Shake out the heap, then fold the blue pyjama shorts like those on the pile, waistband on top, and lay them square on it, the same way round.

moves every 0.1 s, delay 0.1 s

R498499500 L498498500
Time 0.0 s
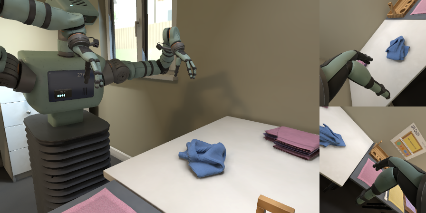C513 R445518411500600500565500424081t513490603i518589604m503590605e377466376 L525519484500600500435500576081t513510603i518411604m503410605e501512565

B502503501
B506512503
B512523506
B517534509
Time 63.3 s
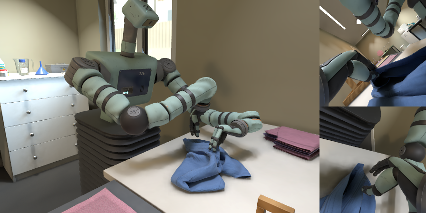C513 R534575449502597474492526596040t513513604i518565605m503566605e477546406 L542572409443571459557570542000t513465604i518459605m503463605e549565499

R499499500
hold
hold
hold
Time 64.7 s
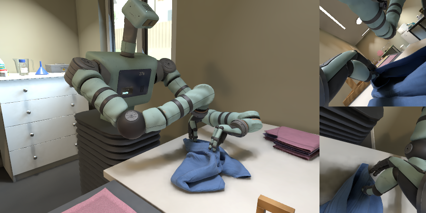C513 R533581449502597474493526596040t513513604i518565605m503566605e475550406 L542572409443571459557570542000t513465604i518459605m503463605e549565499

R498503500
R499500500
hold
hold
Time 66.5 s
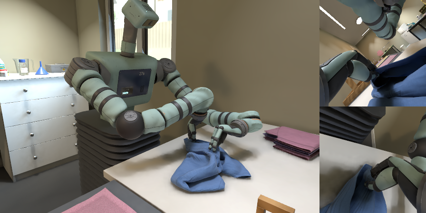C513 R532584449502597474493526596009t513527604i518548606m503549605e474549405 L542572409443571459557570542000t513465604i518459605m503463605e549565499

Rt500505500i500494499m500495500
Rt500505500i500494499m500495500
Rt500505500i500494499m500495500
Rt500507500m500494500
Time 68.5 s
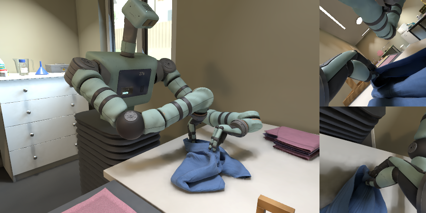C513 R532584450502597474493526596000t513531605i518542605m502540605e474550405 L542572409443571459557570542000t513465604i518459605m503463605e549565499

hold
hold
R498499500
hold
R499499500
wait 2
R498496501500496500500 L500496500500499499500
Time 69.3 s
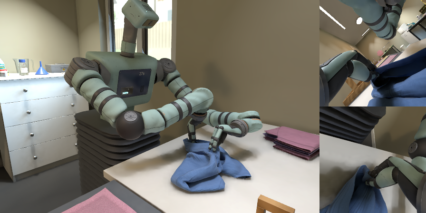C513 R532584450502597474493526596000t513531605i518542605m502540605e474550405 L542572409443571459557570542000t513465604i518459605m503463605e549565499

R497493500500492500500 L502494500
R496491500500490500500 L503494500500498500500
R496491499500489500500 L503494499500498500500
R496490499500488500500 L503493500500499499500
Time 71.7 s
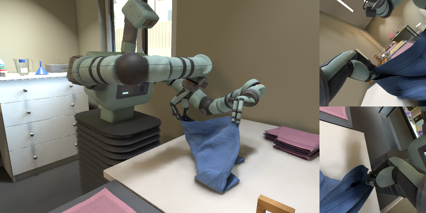C513 R519554437522598499402522503000t512532605i518542605m502540605e477504395 L560548412465578448544563564000t513465604i518459605m503463604e560559507

R492481488497476501500 L505484506503491501500
R492481488496476501500 L504483506503490502500
R493481486495476501500 L504482506503490502500
R494481486495476500500 L504483506503490502500
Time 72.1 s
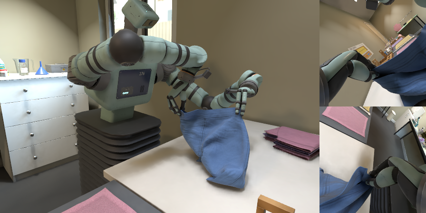C513 R516547431520598503408520466000t512532605i518542605m502540605e473490395 L563541414472580447533560573000t513465604i518459605m503463604e563557511

R494480486495476500500 L504482506503489502500
R494480485495476501500 L504482507503489502500
R495480485495476501500e483479499 L504482507503490503500
R496480485495476500500 L503482506503490503500
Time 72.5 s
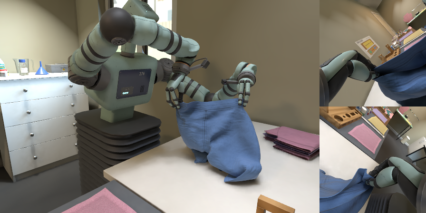C513 R513539425518598503427515434000t512532605i518542605m502540605e467477396 L566534417478582447519557580000t513465604i518459605m503464604e567554515

R497480486495476500500 L503481506503490502500
R498480486495477499500 L502480506503490502500e506488500
R499479487495478497500 L502481506503489503500
R499479487495481495500 L502481506503489504500
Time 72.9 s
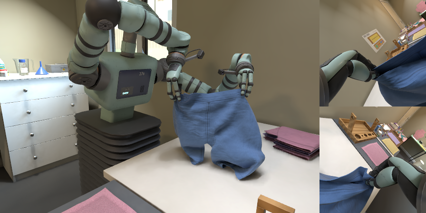C513 R513530418517598502456510411000t512532605i518542605m502540605e458469396 L568526419483583448503554584000t513465604i518459605m503464604e570549517

R499480487494483493500 L502480506502489505500
R500480487494483491500 L502480506501489506500
R501479486495483491500 L501480507502489505500
R501479486495483492500 L500480507502489505500
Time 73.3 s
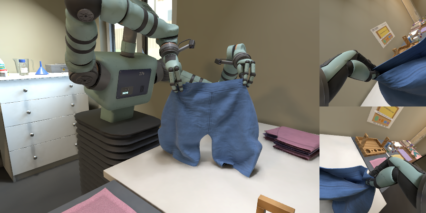C513 R513522412527596500484504401000t512532605i518542605m502540605e446465393 L569518422485584447484551585000t514465604i518458605m503464604e573543519

R502479487494484492500 L500479507501489505500
R503479487494484491500 L500480507501489505500
R503480487495484492500 L500480507502490505500
R503481488495485492500 L499480507502490505500
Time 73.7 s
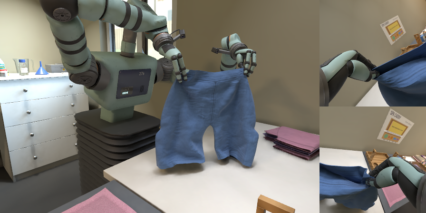C513 R515513406539592500510496401000t512532605i518542605m502540605e434466389 L570510425488584447466547582000t514464604i518458605m503464604e576535520

R505481489495486492500 L499481507501490505500e503484497
R505482490498488491500 L498482506500491504500e502486496
R505482491500490490500 L499482506500491504500e502485497
R504482491501492490500 L498482505500491504500
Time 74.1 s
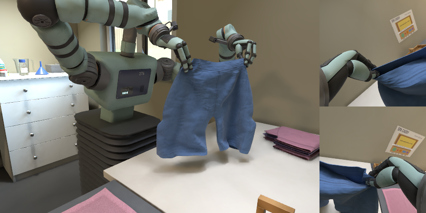C513 R518505401550587505530488405000t512532605i518542605m502540605e423470385 L570502427489584447451542576000t514464604i518458605m503464604e578527520

R504483491502493490500 L498483505499491504500
R505484491502494490500 L498484506499492504500
R505484492502494490500 L498484506499492504500
R505484492502494491500 L498484505498492504500
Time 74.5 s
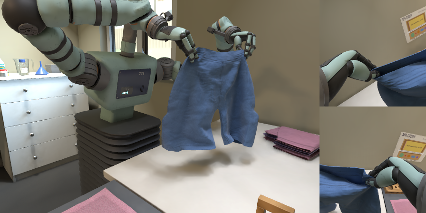C513 R521498396561578513538485409000t512532605i518542605m502540605e417475383 L570495429491583445439539569000t515465604i518458605m503465604e579520519

R505485492502494491500 L498485505499493503500
R504485493502495491500 L498486505499493503500
R504486493502495492500 L498486505499493503500
R504487493502495493500 L498487505499494503500
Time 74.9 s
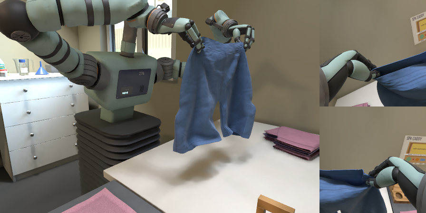C513 R524491393569569521544483412000t512532605i518542605m502540605e413478382 L569489431493581442429537560000t515464604i518458605m503465604e579513519

R504488494502495493500 L497487504499494503500
R504488495501496493500 L497488504499494503500m501507496
R503489495501496494500 L498489504499495502500
R502492497501497496500 L499492503500497501500
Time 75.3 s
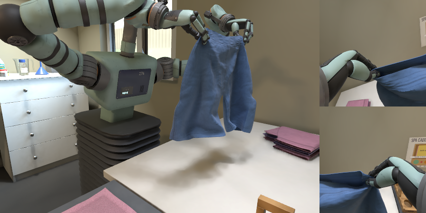C513 R526486390574561528548480415000t512532605i518542605m502540605e411481381 L568484432495580441422534552000t515464604i518458605m504465604e579507519

L499496502m501507495
hold
hold
hold
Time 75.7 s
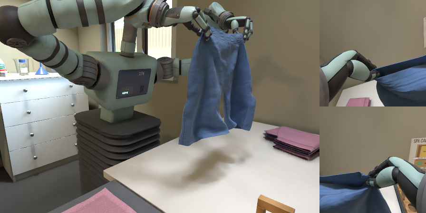C513 R527484389576558530550479416000t512532605i518542605m502540605e411481381 L568483433496580441420533550000t515464604i518458605m504465604e579505519

hold
hold
hold
hold
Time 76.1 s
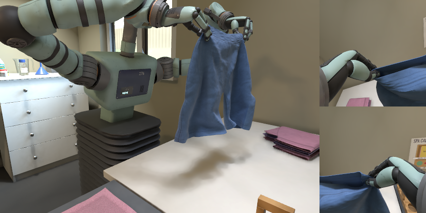C513 R527484389576558530550479416000t512532605i518542605m502540605e411481381 L568483433496580441420533550000t515464604i518458606m504465604e579505519

hold
hold
hold
hold
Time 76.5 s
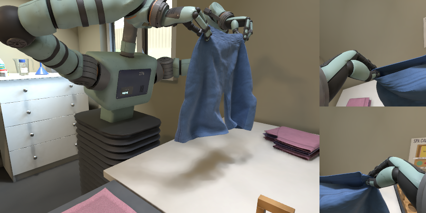C513 R527484389576558530550479416000t512532605i518542605m502540605e411481381 L568483433496580441420533550000t515464604i518458606m504465604e579505519

hold
hold
hold
hold
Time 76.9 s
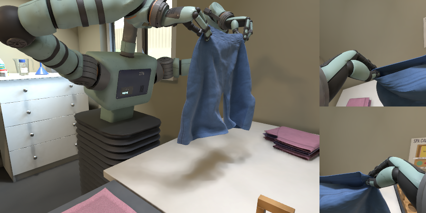C513 R527484389576558530550479416000t512532605i518542605m502540605e411481381 L568483433496580441420533550000t515464604i518458606m504465604e579505519

hold
hold
hold
hold
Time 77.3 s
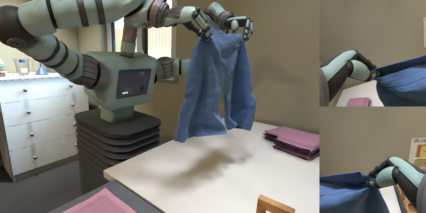C513 R527484389576558530550479416000t512532605i518542605m502540605e411481381 L568483433496580441420533550000t515464604i518458606m504465604e579505519

hold
hold
hold
hold
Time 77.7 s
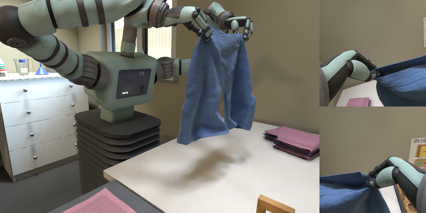C513 R527484389576558530550479416000t512532605i518542605m502540605e411481381 L568483433496580441420533550000t515464604i518458606m504465604e579505519

hold
hold
hold
hold
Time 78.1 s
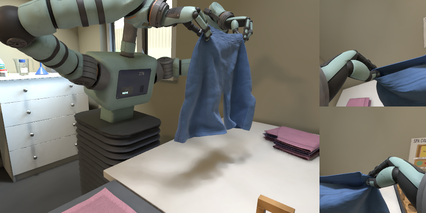C513 R527484389576558530550479416000t512532605i518542605m502540605e411481381 L568483433496580441420533550000t515464604i518458606m504465604e579505519

hold
hold
hold
hold
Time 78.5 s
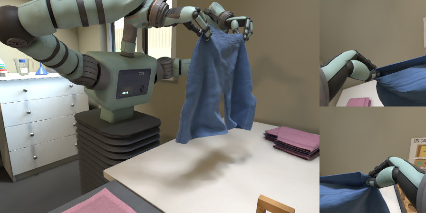C513 R527484389576558530550479416000t512532605i518542605m502540605e411481381 L568483433496580441420533550000t515464604i518458606m504465604e579505519

hold
hold
hold
hold
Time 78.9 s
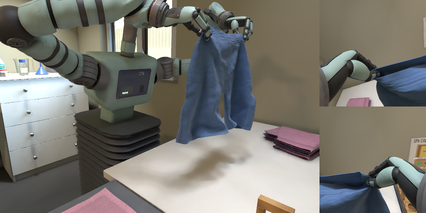C513 R527484389576558530550479416000t512532605i518542605m502540605e411481381 L568483433496580441420533550000t515464604i518458606m504465604e579505519

hold
hold
hold
R507480491 L510480493
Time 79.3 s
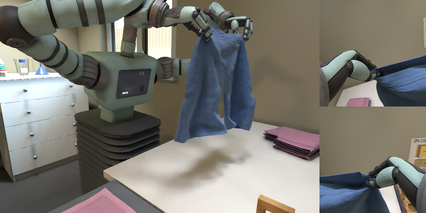C513 R527484389576558530550479416000t512532605i518542605m502540605e411481381 L568483433496580441420533550000t515464604i518458606m504465604e579505519

R511471485 L515471490e495490482
R488516506 L493516512e503514509
R467555526 L473555532e509533536
R492505504 L496505509e502507506
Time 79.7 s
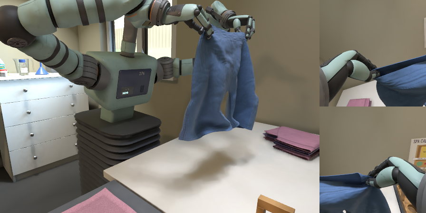C513 R525487389576558530550479416000t512532605i519542605m502540605e411481381 L568486434496580441420533550000t515464604i518458606m504465604e579505518

R525441474 L529441478e491472465
R508482489500500500500 L512482492e497492488
R472553522 L475553526e508530534
R483521513 L487521517e504515516
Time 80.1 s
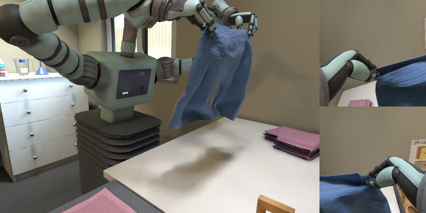C513 R527486387576558530549479416000t512532605i519542605m502540605e412481381 L570484433496581441420533551000t515464604i518458606m504465604e578504517

R520445479 L524445482e492475469
R513468484 L517468488e496487482
R477546518 L480546522e507526529
R472547524 L475547527
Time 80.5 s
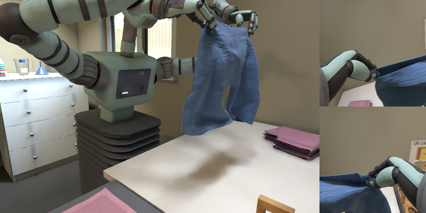C513 R527484387576558530549479416000t512532605i519542605m502540605e413480381 L570482432496581441420533551000t515464604i518458606m504465604e578503516

R496490502 L500491505
R510469487 L514469491
R507484490 L511484493
hold
